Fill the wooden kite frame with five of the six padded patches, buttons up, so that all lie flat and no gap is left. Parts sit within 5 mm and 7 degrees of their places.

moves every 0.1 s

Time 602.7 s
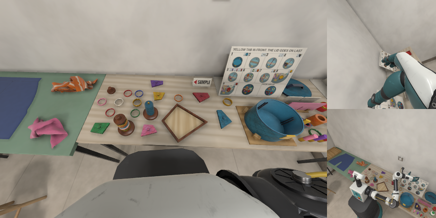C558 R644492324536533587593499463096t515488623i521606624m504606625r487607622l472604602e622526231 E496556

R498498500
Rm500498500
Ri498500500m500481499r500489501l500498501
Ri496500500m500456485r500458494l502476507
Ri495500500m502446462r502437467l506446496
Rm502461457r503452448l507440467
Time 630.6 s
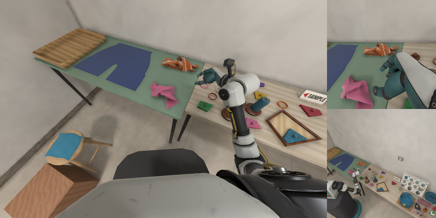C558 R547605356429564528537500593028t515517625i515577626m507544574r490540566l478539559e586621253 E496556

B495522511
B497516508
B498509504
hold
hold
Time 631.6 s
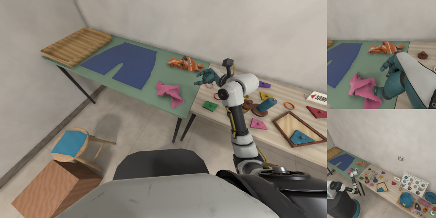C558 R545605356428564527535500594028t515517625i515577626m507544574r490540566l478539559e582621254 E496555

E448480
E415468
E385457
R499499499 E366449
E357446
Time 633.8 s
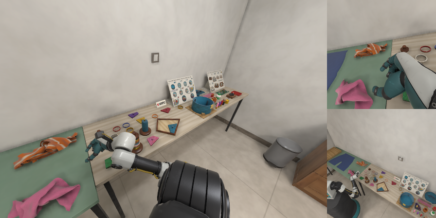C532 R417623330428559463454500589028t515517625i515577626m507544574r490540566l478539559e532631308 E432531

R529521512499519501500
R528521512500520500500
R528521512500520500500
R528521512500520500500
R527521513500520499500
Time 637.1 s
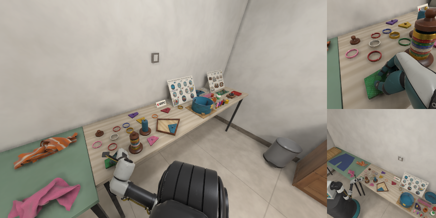C532 R430658346432572511516499599005t516531625i516560626m507544574r490540566l478539559e528642278 E432531

Rt499504499i501493498
Ri501491499m500500498r500500498l501500499
Rm500500497r500500497l501500498
Rm500500497r500500497l500500497
Rm500500497r500501498
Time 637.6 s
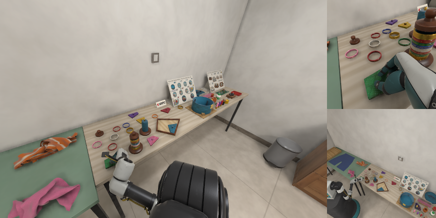C532 R430658346432572511516499599005t516531625i516558627m507544570r490541563l478539556e528642278 E432531

hold
R500497498
R500490499
R498479499500499501500
R495467499500497502500
R491461499500494504500
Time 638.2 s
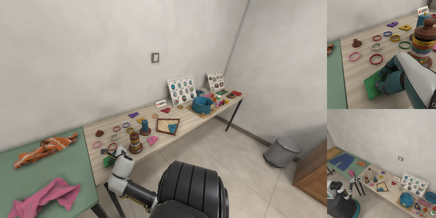C532 R430651346431572510514500599005t515531625i516557626m507544569r490541562l478539556e527642280 E432531

R485458498501491507500
R481460498501488510500
R477463498500485512500
R475467498499484510500
R473469498499483507500t501506498i501495498r500500499l501501499
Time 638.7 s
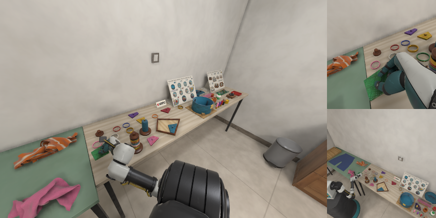C532 R420632345420560494493500600005t515530625i516557626m507544569r490541562l478539556e527638294 E432531

R470468498500482503500
R468468498500481500500
R469469497501481498500
R471471497501483499500
R476475498500485500500
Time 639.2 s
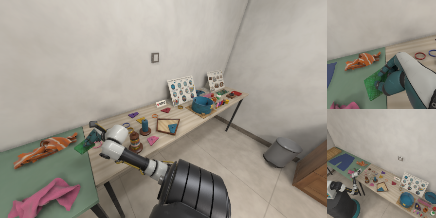C532 R405617343425559470462500593005t515531624i516558626m507544569r490541562l479540555e515632310 E432531

R482481499499489501500
R489488499499493501500
hold
hold
hold
hold
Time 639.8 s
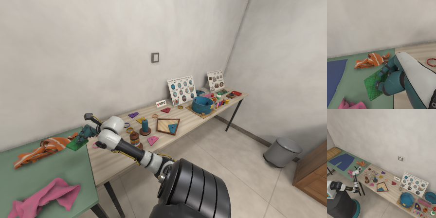C532 R400612343429558461452500588005t515531624i516558626m507544569r490541562l479540555e510629315 E432531

hold
Rt502505499
R501499498
hold
hold
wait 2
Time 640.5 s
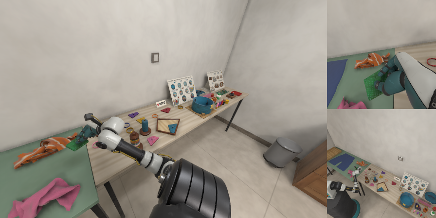C532 R400612343428558461452500588005t516531624i516558626m507544569r490541562l479540555e510629314 E432531

B499497500
B498493500
B498489500
B497486500
B496483500
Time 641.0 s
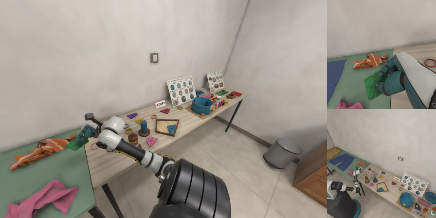C532 R400612343428558461452500588005t517531624i516558626m507544569r490541562l479540555e511629315 E432531

B495480500
B494477500
B494474500
B493471500
B492468500
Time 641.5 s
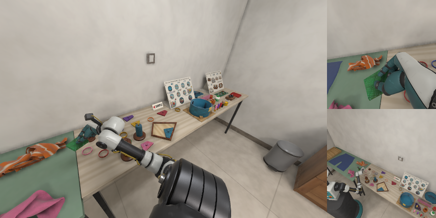C532 R400612343428558461452500588005t517531624i516558626m507544569r490541562l479540555e511629315 E432531

B492465500
B492462500
B491461500
B490459500
B490457500
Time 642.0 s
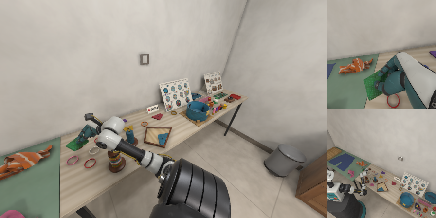C532 R400613343429558461452500588005t517531624i516558626m507544569r490541562l479540555e511629315 E432531

B489454500
B489453500
B489452501
B489452501
B488451500
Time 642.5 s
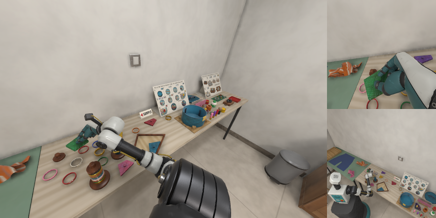C532 R400613343428558461452500588005t517531624i516558626m507544569r490541562l479540555e510629314 E432531

B488451500
B488451500
B488451500
R500498498 B489450500
B489451500
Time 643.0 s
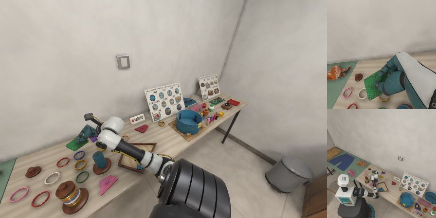C532 R400612343428558461452500588005t517531624i516558626m507544569r490541562l479540555e510629315 E432531

Rt499505499 B489453500
B489454500
B489456500
B489457500
B490459500
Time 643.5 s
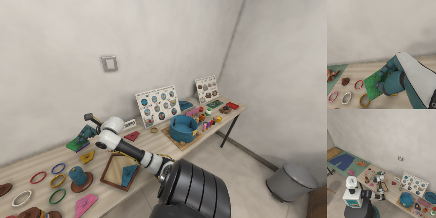C532 R400612342428558461452500588005t515531625i516557626m507544569r490541562l479540555e510629314 E432531

B491460500
B492462500
Rt501506499 B492465500
B492468500
B493471500
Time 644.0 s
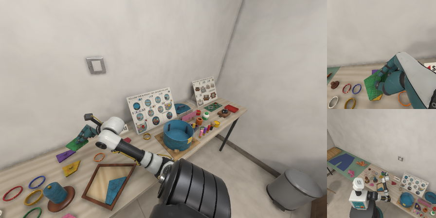C532 R400612342428558461452501588005t515531625i516558626m507544569r490541562l479540555e510629314 E432531

B494473500
B495477500
B495479500
B496482500
B497486500
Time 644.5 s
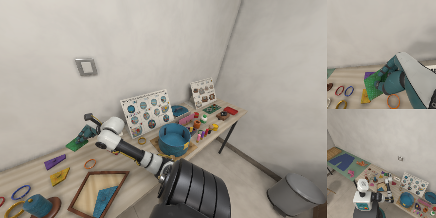C532 R400612342428558461452500588005t516531625i516558626m507544569r490541562l479540555e510629314 E432531

B497490500
B498493500
hold
hold
hold
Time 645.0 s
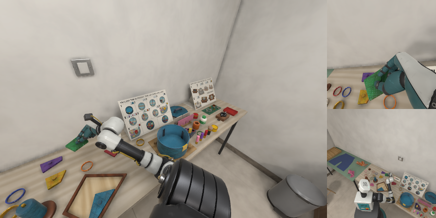C532 R400612342428558461452500588005t516531625i516558626m507544569r490541562l479540555e510629314 E432531

hold
hold
hold
E510502
R500498498 E534510
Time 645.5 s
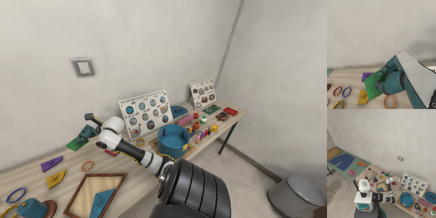C532 R401612343428558461453500588005t516531625i516558626m507544569r490541562l479540555e511629314 E433531

E567520
E599530
E621537
E629540
E620537
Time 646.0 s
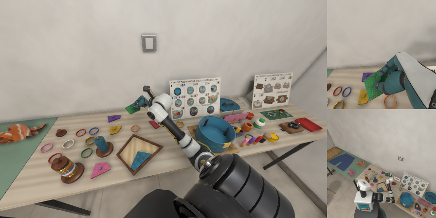C542 R471608377418558501502500600005t516531625i516558626m507544569r490541562l479540555e553625298 E462540

E597530
E563519
hold
hold
hold
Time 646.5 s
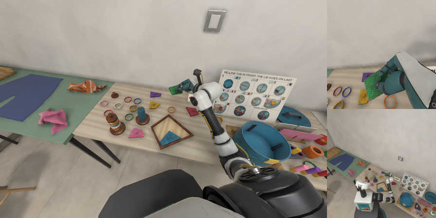C549 R524605379424558529536500593005t516531625i516558626m507544569r490541562l479540555e574622276 E482546

hold
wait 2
R499501495500498499500
R498505490500495499500
R497511484500492499500
R497515478500489499500
